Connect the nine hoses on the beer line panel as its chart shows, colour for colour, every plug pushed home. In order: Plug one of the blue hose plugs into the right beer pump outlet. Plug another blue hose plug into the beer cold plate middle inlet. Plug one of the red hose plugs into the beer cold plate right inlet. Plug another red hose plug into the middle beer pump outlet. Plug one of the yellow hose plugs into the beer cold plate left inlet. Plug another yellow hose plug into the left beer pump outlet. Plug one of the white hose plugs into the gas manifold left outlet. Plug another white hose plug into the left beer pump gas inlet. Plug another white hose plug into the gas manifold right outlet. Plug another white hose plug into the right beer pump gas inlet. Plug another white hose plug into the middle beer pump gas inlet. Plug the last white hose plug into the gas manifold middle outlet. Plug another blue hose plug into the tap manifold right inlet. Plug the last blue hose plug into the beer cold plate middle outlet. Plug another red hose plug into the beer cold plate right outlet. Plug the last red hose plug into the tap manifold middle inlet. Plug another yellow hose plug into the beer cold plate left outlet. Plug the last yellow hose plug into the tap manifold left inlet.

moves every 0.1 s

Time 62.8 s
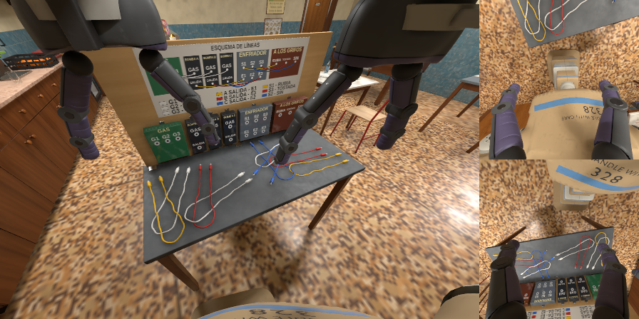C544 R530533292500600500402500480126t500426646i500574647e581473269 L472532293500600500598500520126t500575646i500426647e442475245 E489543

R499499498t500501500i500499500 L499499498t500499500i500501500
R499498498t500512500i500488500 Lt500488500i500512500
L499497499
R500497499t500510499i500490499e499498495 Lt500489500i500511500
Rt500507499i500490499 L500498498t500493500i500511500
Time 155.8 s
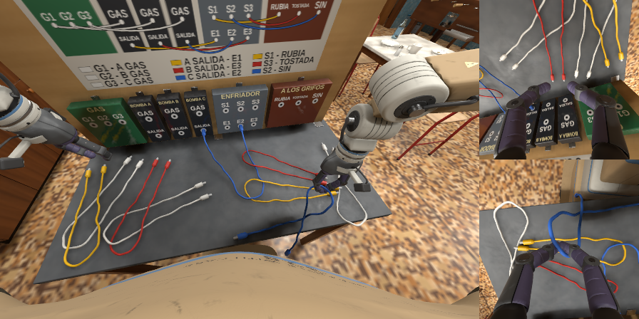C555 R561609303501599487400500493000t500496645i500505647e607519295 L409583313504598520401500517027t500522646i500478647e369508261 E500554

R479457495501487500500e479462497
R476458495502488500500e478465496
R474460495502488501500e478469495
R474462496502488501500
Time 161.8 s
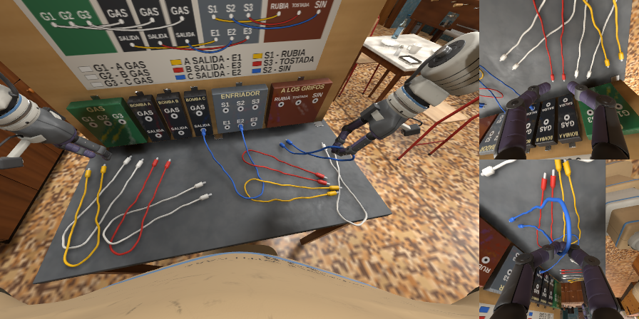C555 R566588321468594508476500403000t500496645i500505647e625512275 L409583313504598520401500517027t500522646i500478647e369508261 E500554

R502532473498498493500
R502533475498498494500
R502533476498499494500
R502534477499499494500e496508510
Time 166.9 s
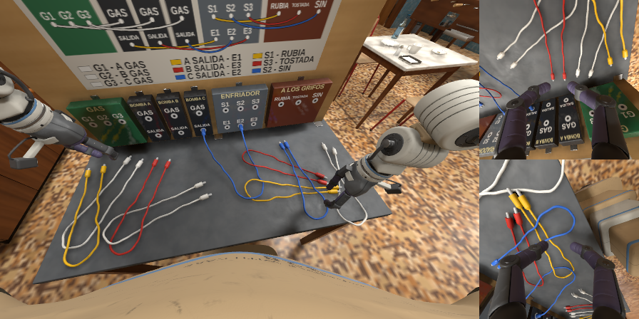C555 R566614301488599506457501410035t500474646i500526646e622524283 L410586315504598521401500517027t500522646i500478647e370508264 E500554

R502453500500503500500t500501500i500499500e502470486 L513531522504499499500
R507449503500509501500t500507498i500489497e506472480 L514536525504499499500e510518530
R513452507500516501500t500502500i500498500e509478476 L515538526505499500500e509526532
R522463511500525501500t500507498i500490497e510483475 L516538527506499499500e510529530
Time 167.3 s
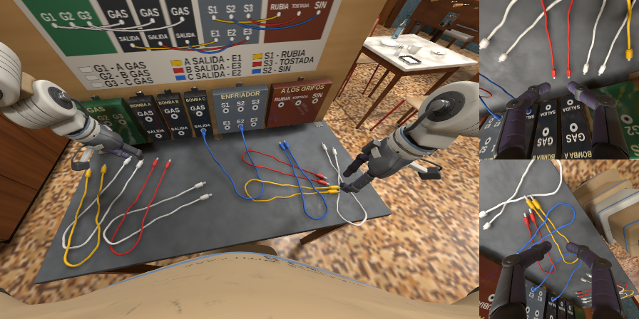C555 R570593303488599510442501418023t500479645i500519645e625513275 L416603328504596526401500515027t500522646i500478647e374515276 E500554

R529477515501532502500t500498501i500503501e510492478 L516538526506500499500
R532485517501535502500i500503501e510498482 L515540525505500499500
R531488517501534501500e506497487 L512539523505499499500
R528489515502532501500i500502501e503496490 L509536518
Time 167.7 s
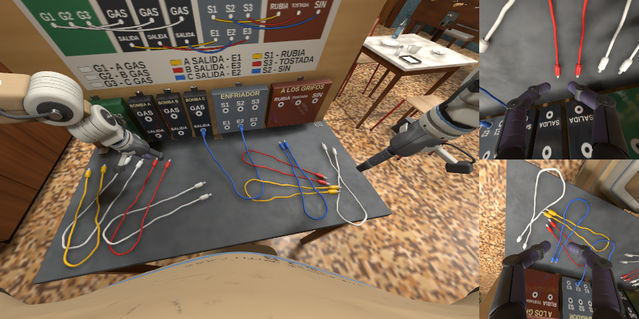C555 R583586311491598516410499456026t500478646i500521646e629511266 L422620338505595532401500514027t500522646i500478647e380525286 E500554

R524489513502528500500 L505531512503500500500
R518492509502521500500 L503521506
R513494506501514499500 L501513502
R506496502501507499500 L500505500501500499500
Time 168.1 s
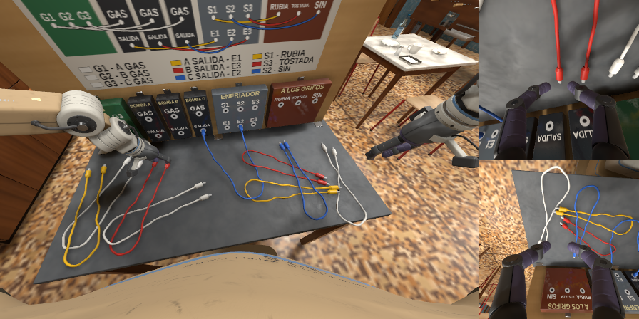C555 R591584315496598520402500482027t500478646i500522646e631511263 L423629341504594533401500514027t500522646i500478647e383532290 E500554

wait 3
L500499499
hold
hold
L499499498
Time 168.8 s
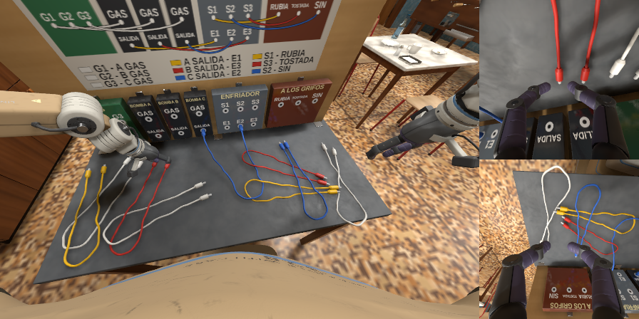C555 R591584315497598520401500483027t500478646i500522646e630510264 L423629341505594534401500514027t500522646i500478647e383533290 E500554

hold
L499499499
hold
R500499499
L500503500
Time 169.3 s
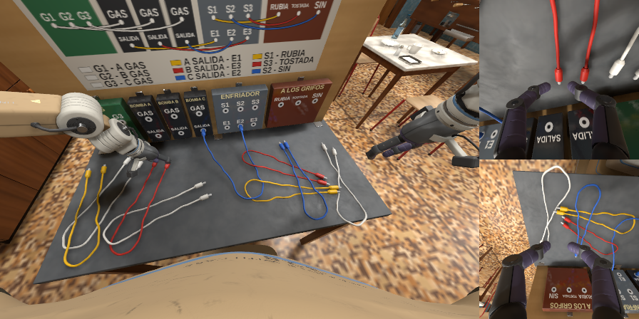C555 R591584315497598520402500483027t500478646i500522646e630510264 L423629341505594534401500514027t500522646i500478647e382533290 E500554

L500511503
L501518505
L501522505
L500520503
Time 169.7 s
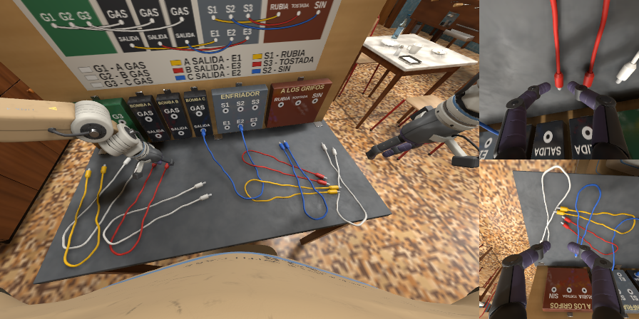C555 R591584315497598520401500483027t500478646i500522646e631511264 L423635343505594534401500514027t500522646i500478647e385537292 E500554

L500513501e501514501
L500505500e501512500
hold
hold
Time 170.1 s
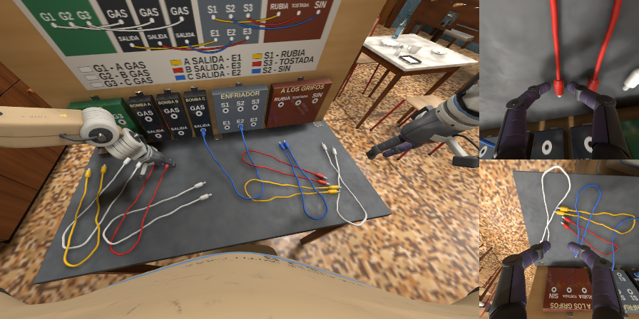C555 R591584315497598520401500483027t500478646i500522646e631510264 L423640344505594534401500514027t500522646i500479647e385541292 E500554

hold
L499501498t500495500i500505500
hold
L499502497
Lt500495500i500505500
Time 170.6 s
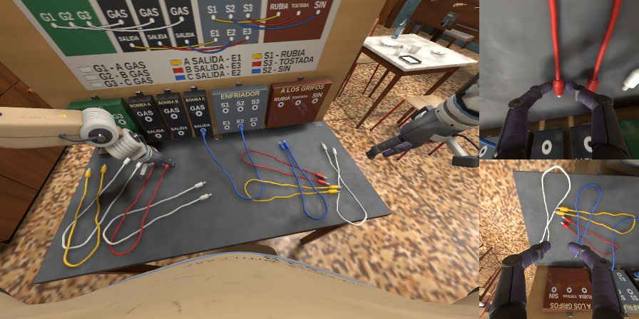C555 R591584315496598520401500483027t500478646i500522646e630510264 L423640344505594534401500514019t500518646i500482646e384541292 E500554

L500503497i500505500
Lt500495500
L500503498t500495500i500502500
Lt500494498i500509497
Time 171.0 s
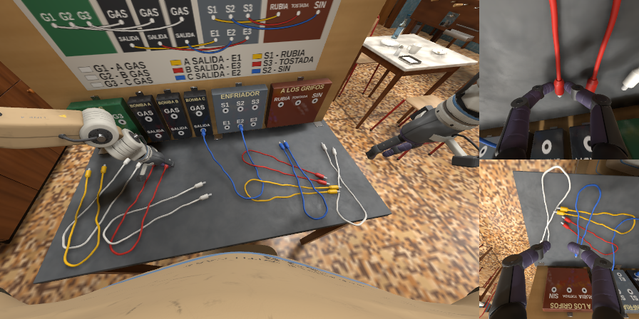C555 R591584315496598520401500483027t500478646i500522646e630510264 L423640344504594534401499514015t500516646i500485647e384541292 E500554

Lt500483492i500525488
Lt500473485i500538476
Lt500471483i500540473
hold
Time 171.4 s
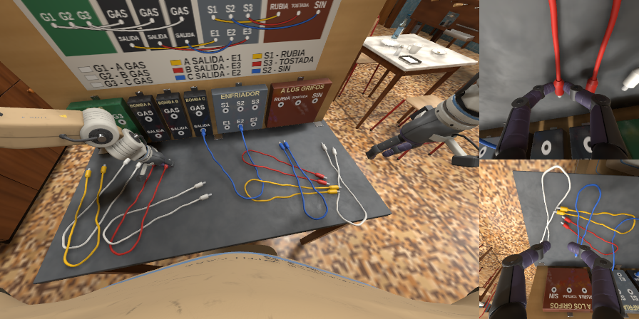C555 R591584315497598520401500483027t500478646i500522646e630510264 L423640344505594534401500514010t500513645i500487646e385541292 E500554

L500501497
L501494497500499500500t500473485
L502486498500498500500
L506474500500495500500t500475487i500537477
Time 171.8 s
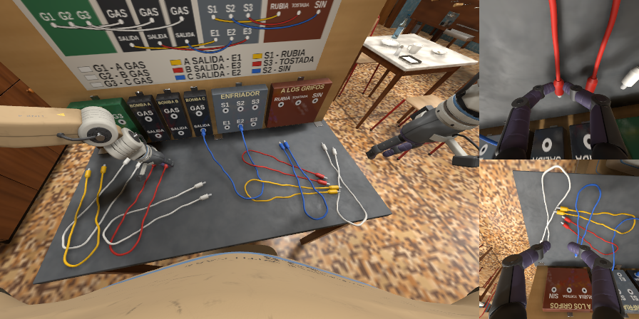C555 R591584315497598520401500483027t500478646i500522646e630510263 L423638344504594534401500513010t500513645i500487646e384540292 E500554

L511467499500490500500t500481491i500530484
L519466501500484500500t500487495i500522490
L526470502500479500500t500484493i500526487
L529476503501478500500t500480491i500530484e538486521
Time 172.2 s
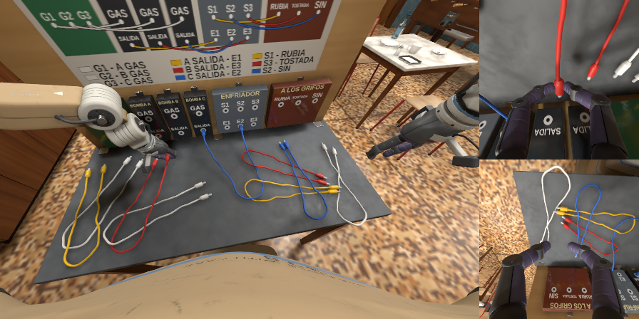C555 R591584315497598520401500483027t500478646i500522646e631510264 L429627344499594535400500496011t500514645i500487646e391534296 E500554

L526480502501480500500t500477488i500533480e539487519
L520484501500485500500t500474486i500537477e530492513
L513490500500490500500t500476487i500536478e521496508
L505495499500495500500t500482491i500528485
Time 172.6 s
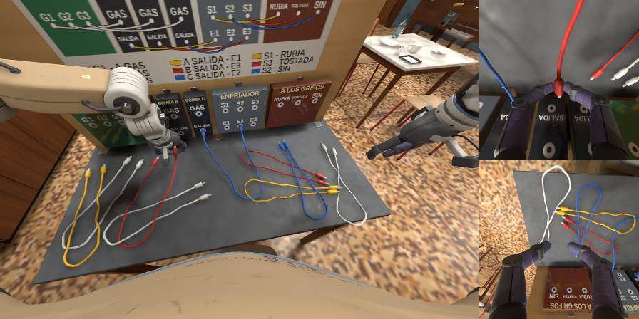C555 R591584315496598520401500483027t500478646i500522646e630511263 L438619345490594534404500471010t500513645i500487646e403530302 E500554

L501497499500498500500t500488495i500520491
hold
Li500520491
hold
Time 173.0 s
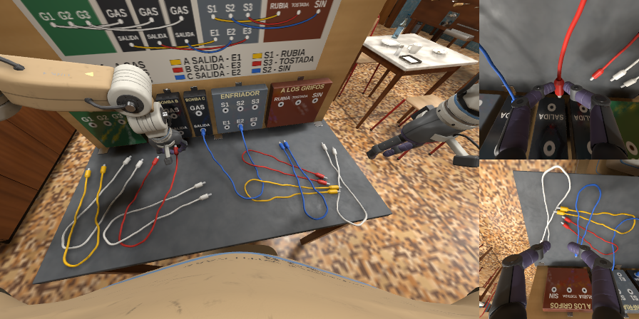C555 R591584315496598520401500483027t500478646i500522646e630510263 L440618345489593534405500468011t500514646i500487646e404529302 E500554

hold
L498499499
hold
hold
L499499499
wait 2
B500499497
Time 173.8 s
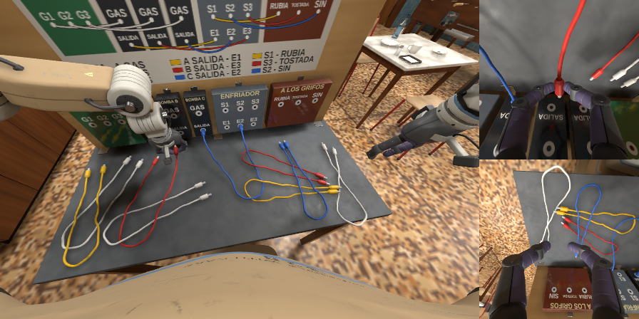C555 R591584315496598520401500483027t500478646i500522646e630510263 L439618345489594534405500468011t500514646i500487646e404529302 E500554

B502494487
B505486471
B507479455
B509473442
